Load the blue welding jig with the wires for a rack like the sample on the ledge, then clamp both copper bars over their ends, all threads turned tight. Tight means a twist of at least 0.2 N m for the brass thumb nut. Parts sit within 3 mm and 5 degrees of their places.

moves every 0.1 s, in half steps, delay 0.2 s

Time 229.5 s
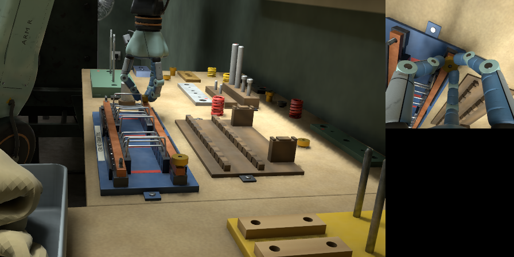C518 R476565508500600500599500511017t500483646i517505646m492513645e445478431

R499498504500526500500t501532478m524464468
R499498504500520500500t501532478
Rt502532478i456488465m524463468
Rt502532478m523463468
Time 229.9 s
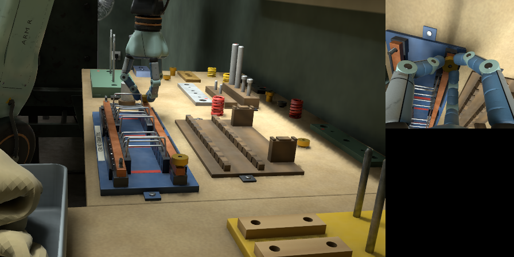C518 R476565508500600500600500493017t500483646i517505646m492513645e445478431

Rt502533477m523462467
R500500500500500500500t502533477
Rt502533478i456489465m523461467
Rt502533477
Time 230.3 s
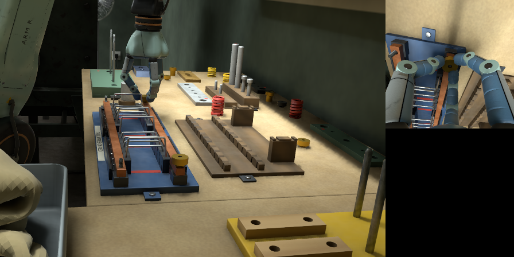C518 R476565508500600500600500492017t500483646i517506646m491513645e445477431

Rt502533477m522461467
Rt502533477i456489465m522460467
Rt501518491i473493485m516475484
Rt500500501i500499500m501500500
Rt500498500i502501500m498501500
Rt500497500i503502500m496502500
Rt500493499i504505499m490502500
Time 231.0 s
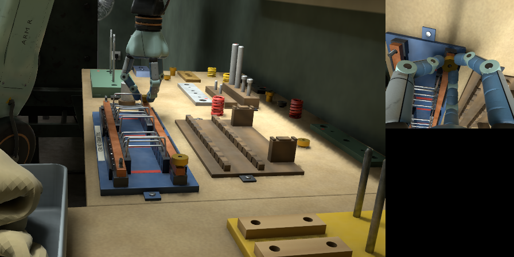C518 R476565508500600500600500493021t500481647i519506647m491514646e445477431

Rt500493500i504506500m489502501
Rt500496500i502505500m490499501
Rm495498501
R500490502500502500500
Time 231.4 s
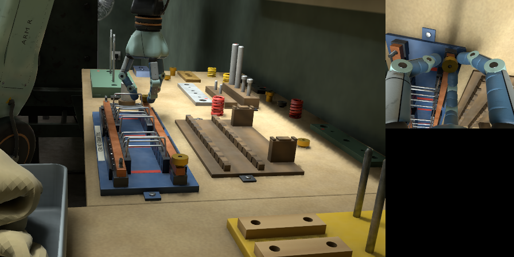C518 R476565508500600500600500492035t500474646i523511646m481516646e445477431

R500472502
R507458494m500499500
R519454483500498500500
R538458461500492502500
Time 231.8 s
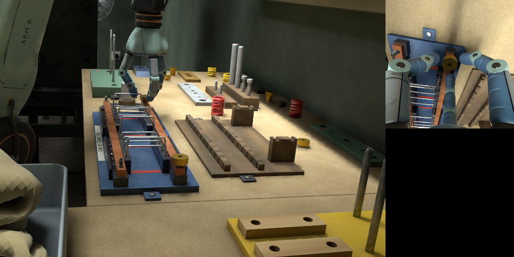C518 R476561508500600500600500491036t500473646i523513646m478514647e444477430

R555462434500486502500
R563468416500480500500
R565478405498474500500
R561488400498472500500
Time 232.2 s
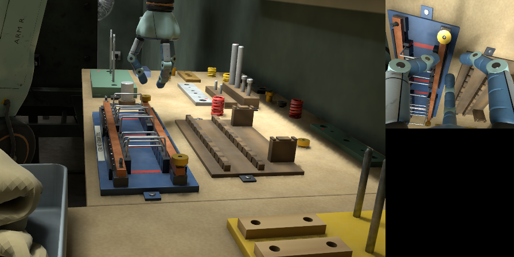C518 R486552498499600501600501498036t500474646i523513646m478513647e440476423

R561494398500470498500
R561496398500470498500
R561496398498470498500
R561496398498470498500
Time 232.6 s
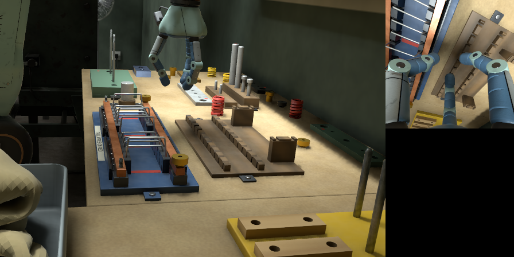C518 R499549476499600502598501520036t500474646i523513646m478513647e433475420

R561496398498470498500
R561496398497470497500
R558496401497470497500
R549496417498474498500
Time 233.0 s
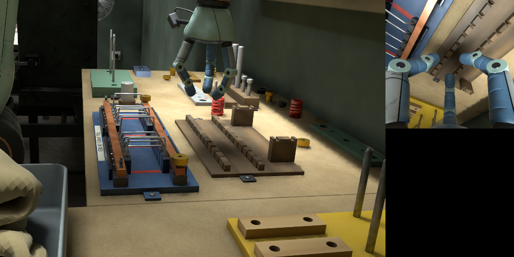C518 R512548453499600501591501541036t500474646i523513646m478513647e432475425

R536500441498482498500
R521502467498490498500
R509500486
hold
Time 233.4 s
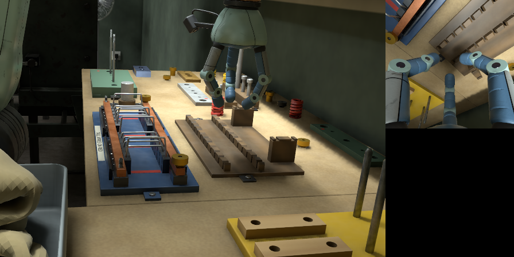C518 R521547439499600501583500555036t500474646i523513646m478513647e435475427

hold
hold
B500501500
B500504500
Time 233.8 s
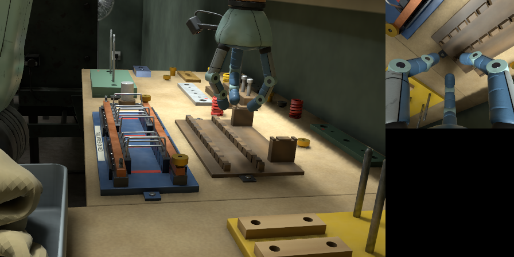C518 R522547437500600500582500557036t500474646i523513646m478513647e436475427

B499508500
B498512500
B497516500
B497520500
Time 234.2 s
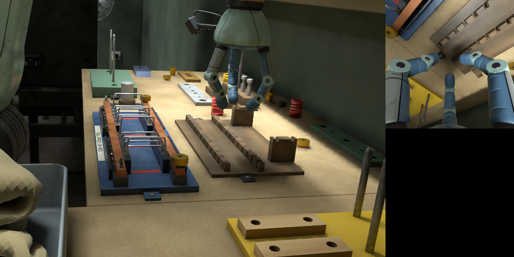C518 R521547440500600500582500557036t500474646i523513646m478513647e435475430

B497523500
B497527500
B496529500
B496532500
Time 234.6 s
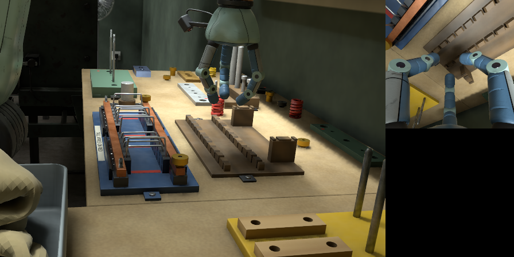C518 R517547449500600500582500557036t500474646i523513646m478513647e431475440

B496534500
B495535500
B495536500
B495537500
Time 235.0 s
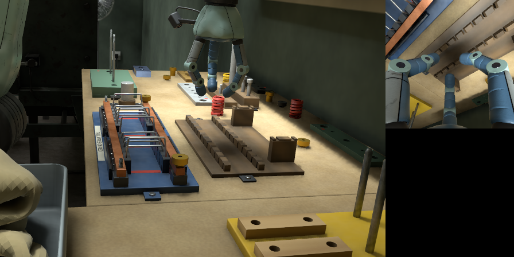C518 R512547463500600500582500557036t500474646i523513646m478513647e426475454

B495538500
B495538500
B495537500
B495535500
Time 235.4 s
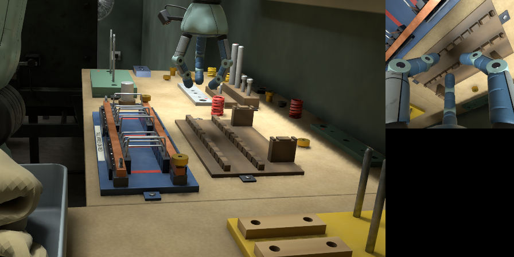C518 R505547478500600500582500557036t500474646i523513646m478513647e419475469

B495534500
B496532500
B496529500
B497526500
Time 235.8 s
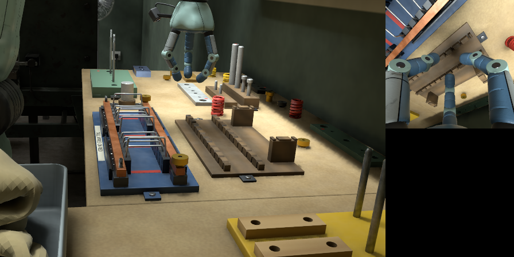C518 R499547493500600500582500557036t500474646i523513646m478513647e413475483

B497524499
B497520499
B498517500
B498513501
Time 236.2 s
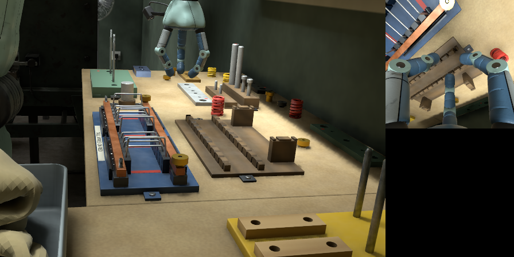C518 R495547503500600500583500556036t500474646i523513646m478513647e409475493

B499508500
B499504500
hold
R500500500
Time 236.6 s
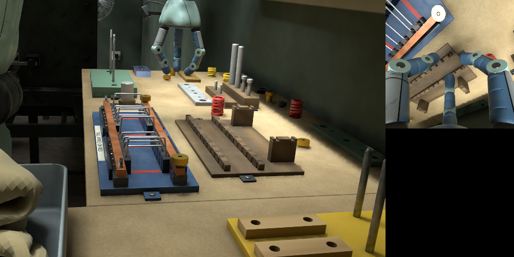C518 R494547506500600500583500556036t500474646i523513646m478513647e408475497

hold
hold
R520504489500498498500
R544510478501494494500
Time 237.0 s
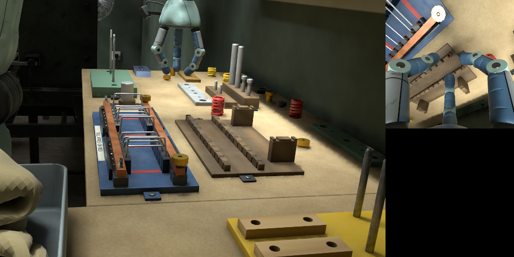C518 R494547506500600500582500557036t500474646i523513646m478513647e408475497

R572520465500492490500
R591524457499490486500
R602526450498488484500
R604528450496486484500
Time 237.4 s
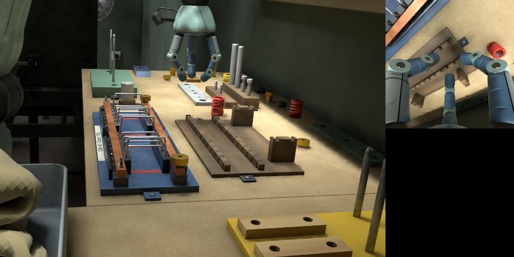C518 R508551499507600500579494561036t500474646i523513646m478513647e418478498

R604530450496486484500
R604534452496486484500
R606542453496484482500
R604546460494484483500
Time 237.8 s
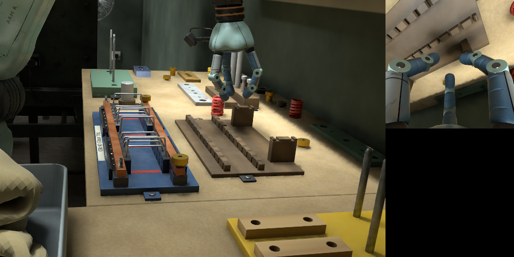C518 R532557488517599500571488569036t500474646i523513646m478513647e435484495

R598546463495486487500
R593544467493486489500
R576536473495488495500
R552522484496492501500
